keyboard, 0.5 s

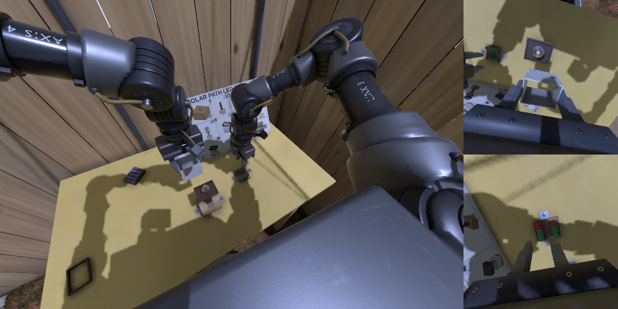R 39 536 406, 0 100 0, 49 0 -87, 34. L -136 391 286, -1 100 0, -87 0 -49, 64. Base. Camera 623, 0 77 64, 100 0 0

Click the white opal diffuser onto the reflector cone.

L> d24 f2 s22 k1 l3 x10
